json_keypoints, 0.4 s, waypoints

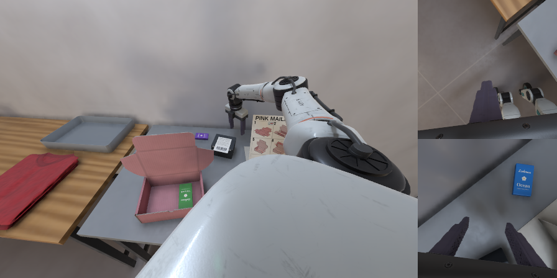R 377 -742 855, -7 -23 -97, -96 29 0, 78. L 409 241 1067, 7 -1 -100, 0 -100 0, 0. Base. Head -55 40. Camera 120 -70 1364, 44 -63 -64, -82 -57 0
{"right": {"points": [385.4, -714.5, 971.4, 423.6, -756.0, 854.6, 329.8, -727.2, 854.9]}, "left": {"points": [400.3, 241.8, 1186.4, 408.7, 231.2, 1066.7, 408.8, 251.2, 1066.6]}, "base": [0.0, 0.0, 0.000], "head": [-0.959, 0.699]}

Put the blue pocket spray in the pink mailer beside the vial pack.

{"right": {"points": [320.3, -760.2, 958.6, 356.7, -803.0, 841.8, 264.6, -769.2, 841.9]}, "left": {"points": [399.8, 241.8, 1186.5, 408.2, 231.3, 1066.9, 408.3, 251.3, 1066.8]}}
